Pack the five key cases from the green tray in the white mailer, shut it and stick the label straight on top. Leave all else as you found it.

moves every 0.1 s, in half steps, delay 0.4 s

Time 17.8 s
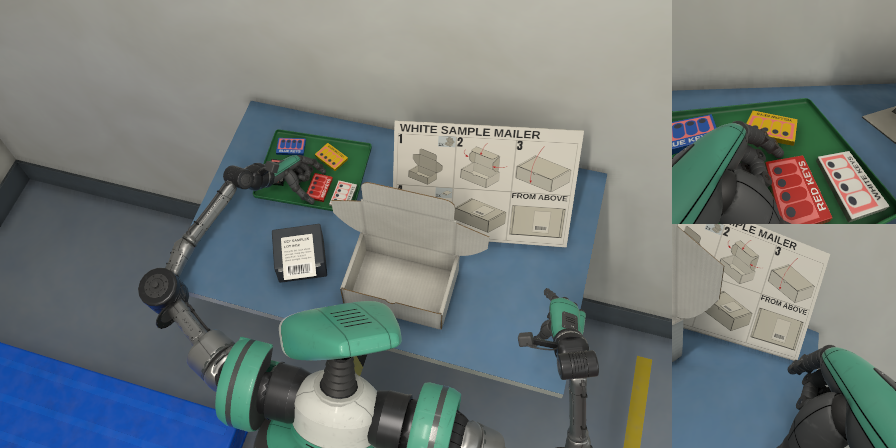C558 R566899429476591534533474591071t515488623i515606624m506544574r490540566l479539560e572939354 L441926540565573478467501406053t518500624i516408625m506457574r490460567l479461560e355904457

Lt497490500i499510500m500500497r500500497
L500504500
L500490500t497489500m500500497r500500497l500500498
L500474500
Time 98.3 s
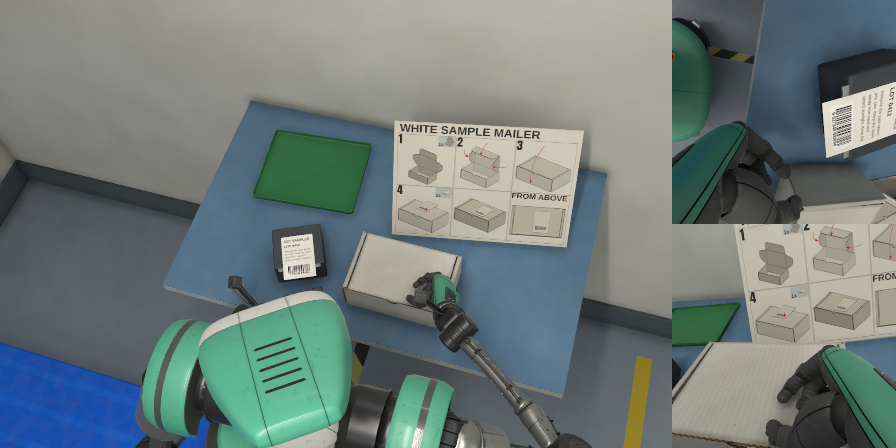C558 R499903451439572532546499589009t515529624i515564625m507543574r490540566l479539560e560861340 L442907450578524559526404505010t515470624i515435626m507457574r490460566l479461559e369883353

L490508516484486484500
L503506520490492490500
L506504514496496496500
hold
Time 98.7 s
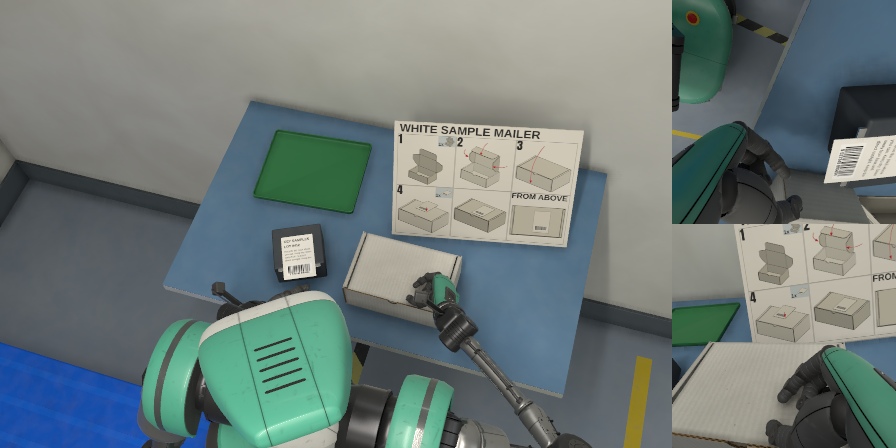C558 R499903451439572532546499589009t515529624i515564625m507543574r490540566l479539560e560861340 L435908452572521567507403523010t515470624i515435626m507457574r490460566l479461559e370883350

hold
L500500500
hold
Ri499500499
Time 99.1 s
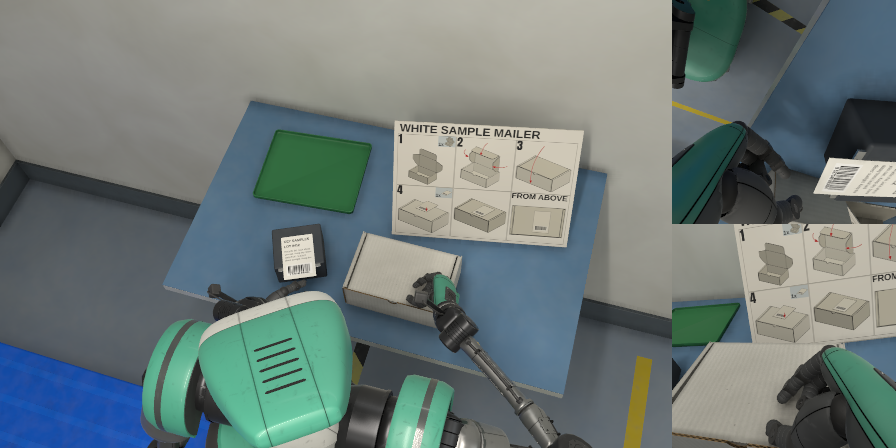C558 R499903451439572532546499589009t515529624i515564626m507543574r490540566l479539560e560861340 L435910455569520570497405531010t515470624i515435626m507457574r490460566l479461559e373884351

hold
L499502501
hold
Ri499501500
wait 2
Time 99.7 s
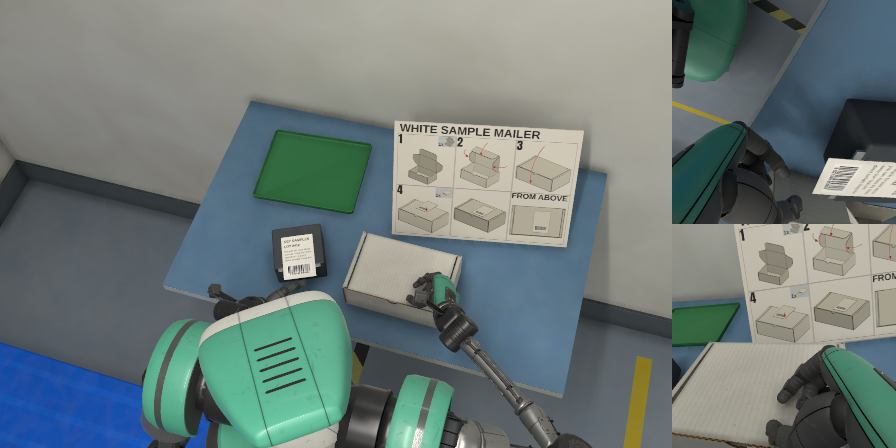C558 R499903451439572532546499589009t515529624i515564625m507543574r490540566l479539560e560861340 L435910455568520570497405531010t515470624i515435626m507457574r490460566l479461559e373884351

R504482504 L497504514
R510460510499498501500 L494508528
R524444530501496501500 L492506537
R537450545503494500500i500499500 L493504538
R544454555503492500500 L496502535
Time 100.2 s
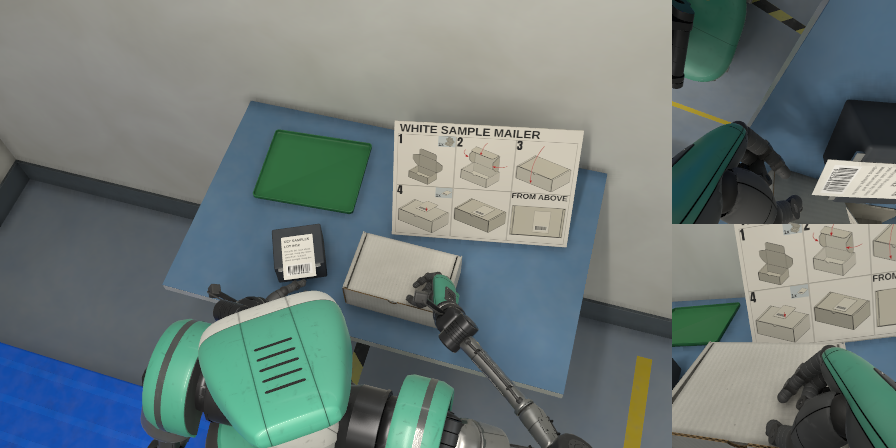C558 R499903451439572532546499589009t515529624i515564625m507543574r490540566l479539560e560861340 L434910455568520570497405531010t515470624i515435626m507457574r490460566l479461559e373884351

R545460556503492500500 L497500531
R540464548503494500500 L497500517
R530474535501496501500
R516484518501498501500 L500500500500498500500
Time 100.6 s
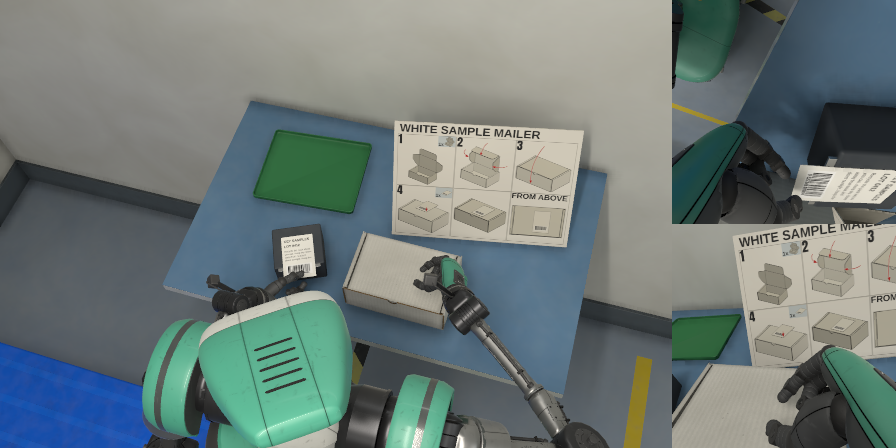C558 R505893457438572531543499590009t515529624i515564625m507543574r490540566l479539560e563856343 L433912463568520570497405531010t515470624i515435626m507457574r490460566l479461559e374886357

hold
hold
R500500500
hold
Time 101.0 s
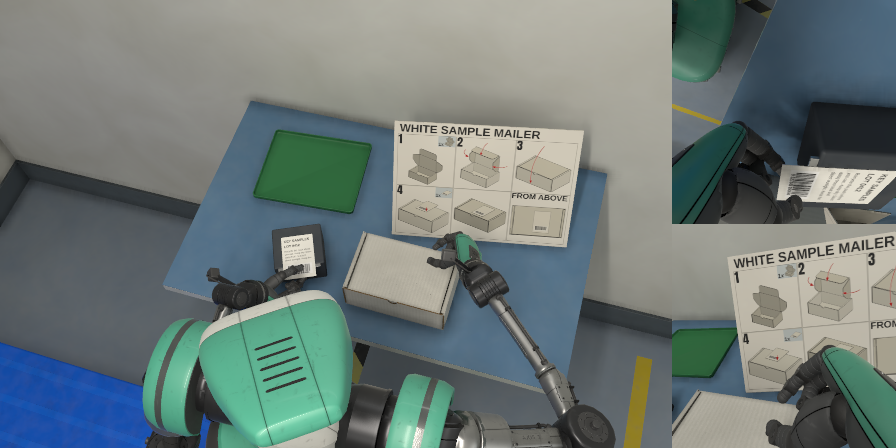C558 R512887466436571529539498592009t515529624i515564625m507543574r490540566l479539560e565852350 L433912466568520570497405531010t515470624i515435626m507457574r490460566l479461559e374887361

hold
L499498499
hold
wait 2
Lt500496500i501506500
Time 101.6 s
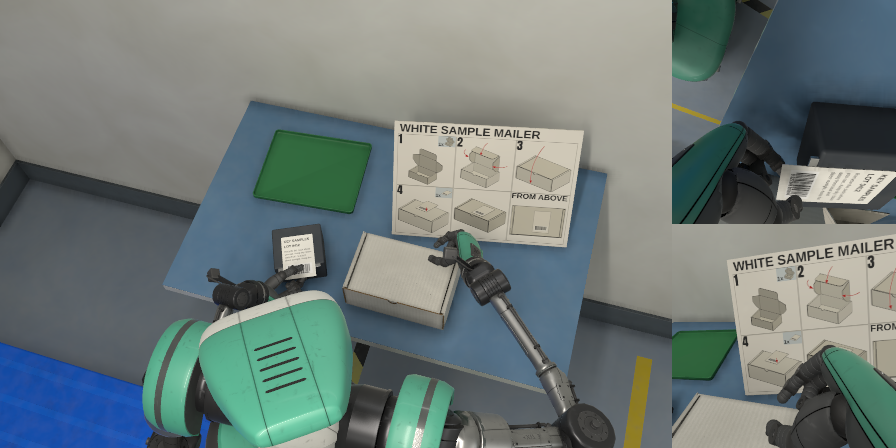C558 R512886466436571529539498592009t515529624i515564625m507543574r490540566l479539560e565851350 L433912466568520571496405531010t515470624i515435626m507457574r490460566l479461559e374887361

hold
Lt500496500i501506500
Lt500496500i501506500
Li501506500
Lt500496500i501506499
Lt499496500i500505499
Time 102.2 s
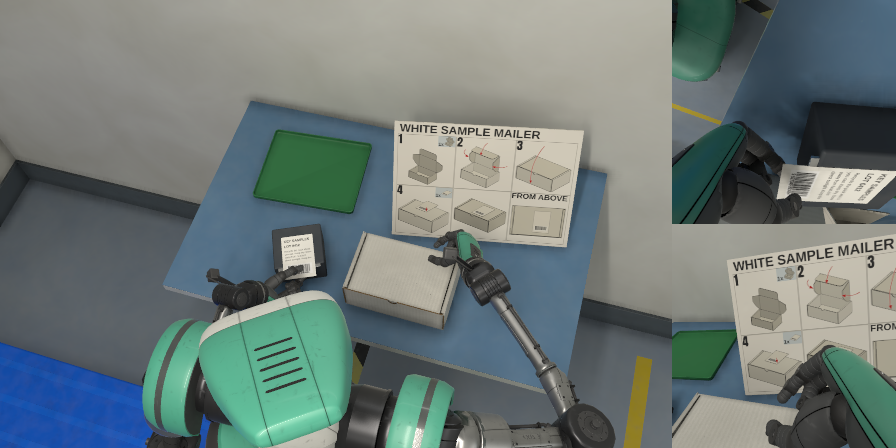C558 R512886466436571529539498592009t515529624i515564625m507543574r490540566l479539560e565851350 L433912466568520571496405531005t515468624i516440626m507457574r490460566l479461559e374887361

Lt500496500
Lt500496500
Lt500497499i500502499
L501494499t501494497i501507497m500500497r500500497l500500498
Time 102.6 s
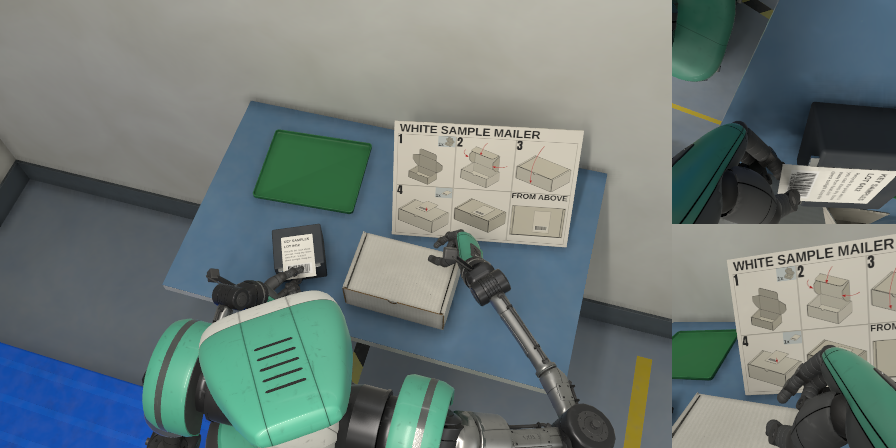C558 R512886466436571529539498592009t515529624i515564625m507543574r490540566l479539560e565851350 L433912466568520571496405531000t515464624i517446626m507457574r490460566l479461559e374887361

L501482499t501495498i501506498
L500470497t500494498i501506498m500500497r500500497l500500497e492500509
L500462497t500493498i501506498m500500497r500500497
L500458497m500500497r500500497l501499498
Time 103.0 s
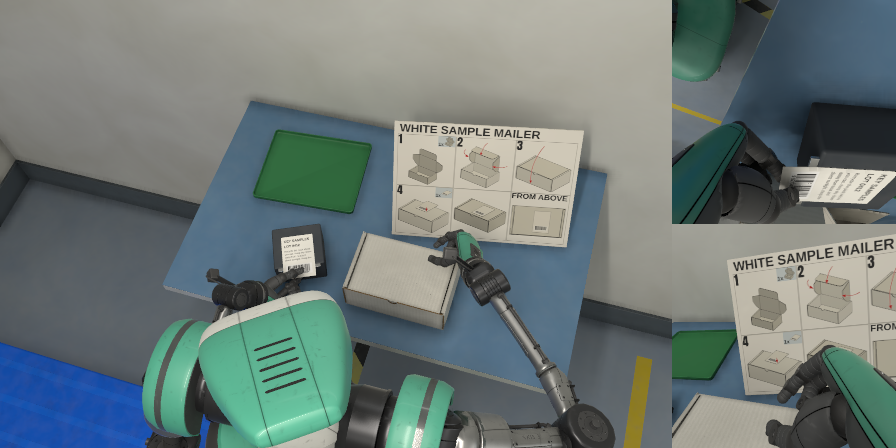C558 R512886466436571529539498592009t515529624i515564625m507543574r490540566l479539560e565851350 L432912466568520571496405531000t515461625i516448626m507457574r490460566l479461559e374887361

L500456500m500500497r500500497l501499498
L500460500m500500497l500499498
L500464500i501506498m500500497r500499498l500500498
L501474499500502500500m500499498l500499498
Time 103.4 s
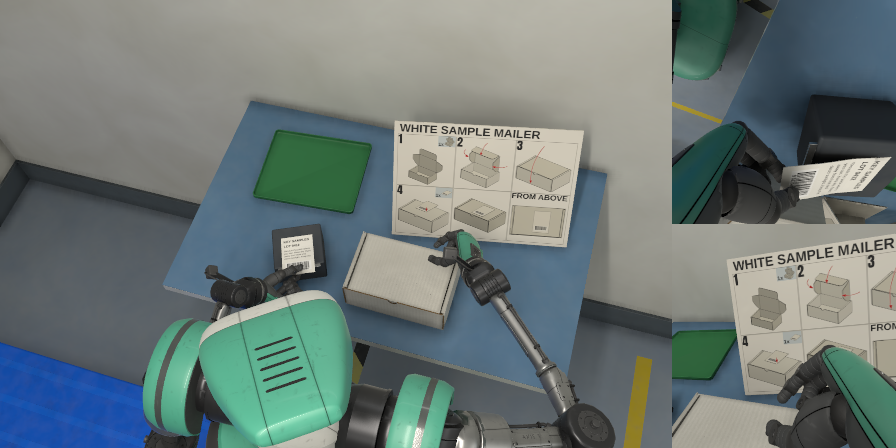C558 R512887466436571529539498592009t515529624i515564625m507543574r490540566l479539560e565852350 L433907466568520571497405531000t515461624i517449625m507457570r490460562l479461556e373887362

L501486499
L499496499m500499499r499499499
hold
hold
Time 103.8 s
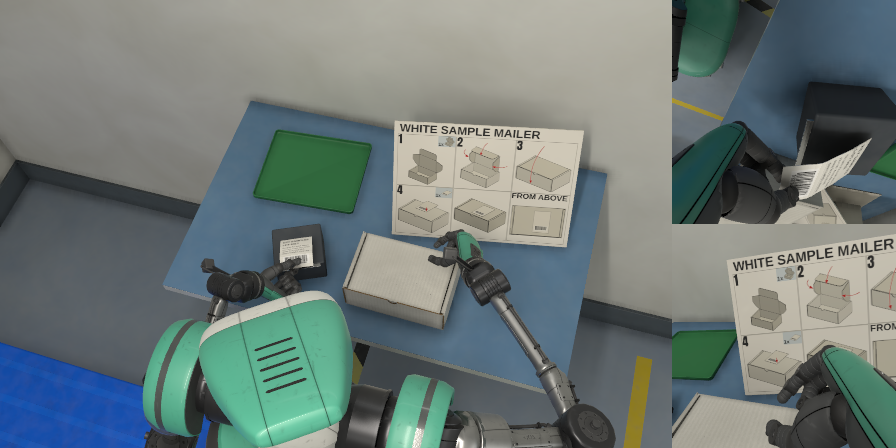C558 R512886466436571529539498592009t515529624i515564625m507543574r490540566l479539560e565852350 L433898466568520571496405531000t515461624i517449625m507457566r490460559l479460554e373888364

L511492497503504497500
L527486493507508496500
L549492490514514491500
L566504487517520489500
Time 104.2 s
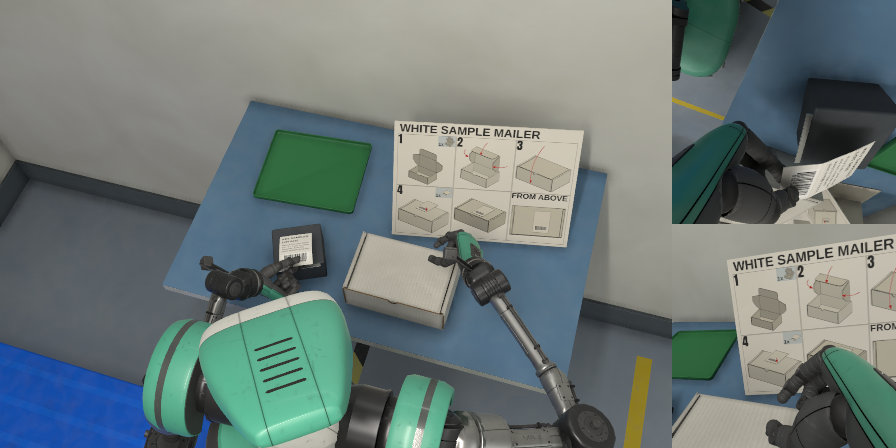C558 R512886466436571529539498592009t515529624i515564625m507543574r490540566l479539560e565852350 L433897465568520570497405531000t515461624i517449625m507456565r490458558l479459553e373888365

L582510483517524489500e508502497
L592510481517524491500e513504510
L598504484511522497500
L599496486504520504500
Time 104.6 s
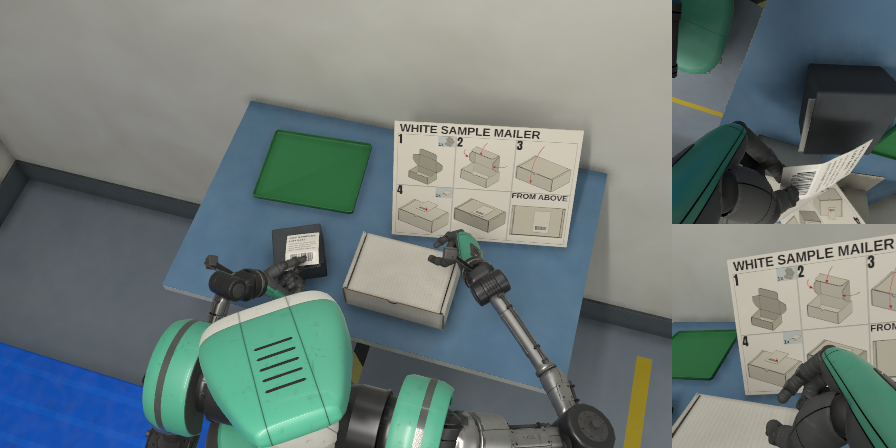C558 R512886466436571529539498592009t515529624i515564625m507543574r490540566l479539560e565852350 L436895465571516568496404528000t515461624i517449625m507455565r490458558l478459553e374888365

L599488486497518511500
L599484486490516516500
L593482488484516516500
L585484491483518514500
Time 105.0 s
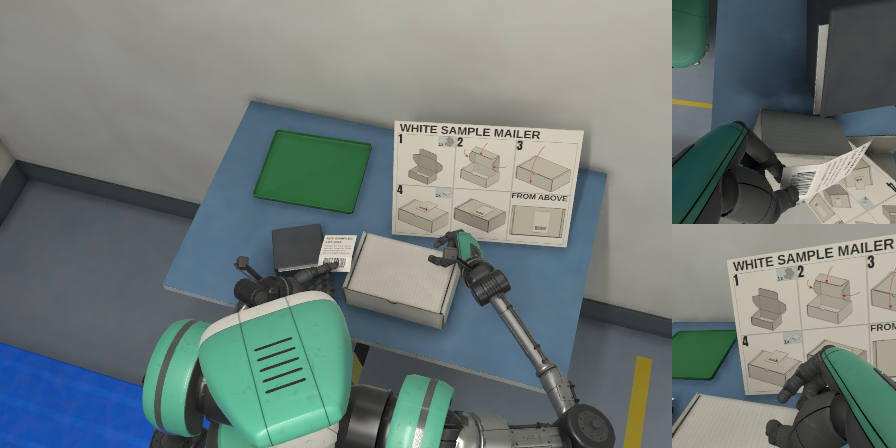C558 R512886466436571529539498592009t515529624i515564625m507543574r490540566l479539560e565852350 L454896461582504557493402517000t515461624i517449625m507455565r490458558l478459553e378889366

L566488493486516509500
L547492496490512504500
L523496497
L507498499497502500500
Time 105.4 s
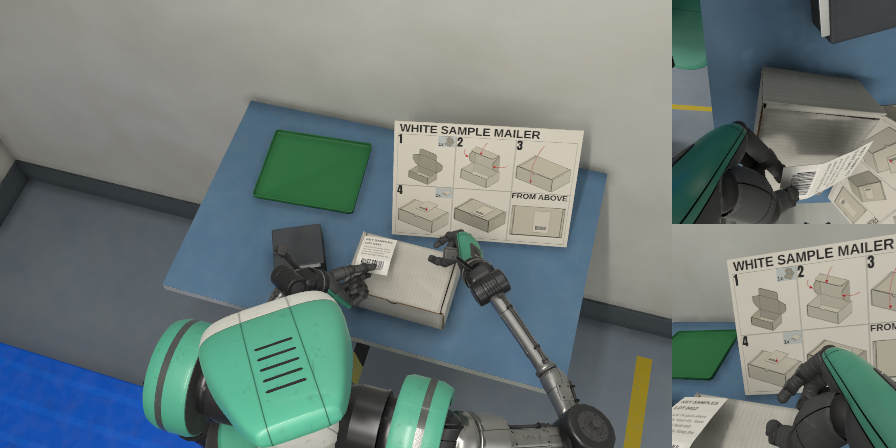C558 R512886466436571529539498592009t515529624i515564625m507543574r490540566l479539560e565852350 L478893457589513544504403522000t515461624i517449625m507455565r490458558l478459553e391891379

hold
hold
R489500509501498499500 L500502503496500501500e500496511
R475502517506494497500 L504502504492500503500
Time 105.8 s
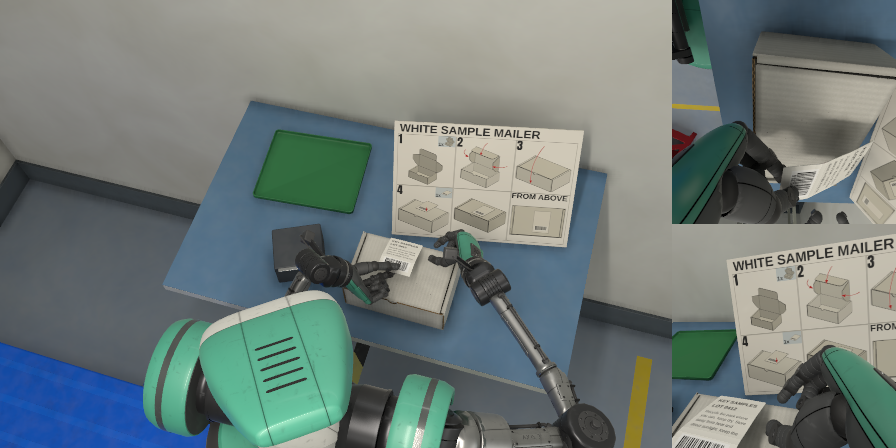C558 R512887466436571529539498592009t515529624i515564625m507543574r490540566l479539560e565852350 L489892456591520535510405528000t515461624i517449625m507455565r490458558l478459553e399890387

R465502524506492497500 L506502506487500504500
R463502526506492497500 L506504506487500504500
R465500527507494496500 L506512506490500504500
R465504524508494497500 L504516504492500503500
